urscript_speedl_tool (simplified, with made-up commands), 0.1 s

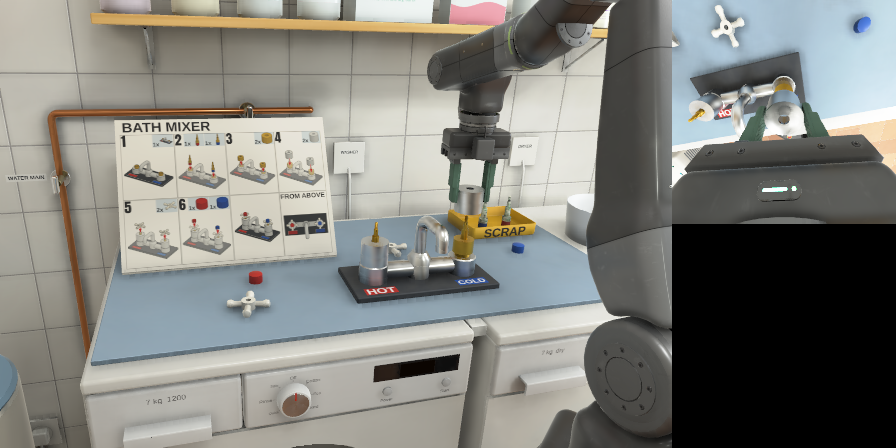R 256 296 943, 0 100 0, 99 0 14, 50. Base. Camera 471, 1 36 93, 100 -3 0

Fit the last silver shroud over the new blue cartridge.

speedl(in_tool([0.000, -0.004, 0.039, 0.00, 0.00, 0.00]), a=5)
rq_move(162)
set_base([0.000, 0.000, 0.00])
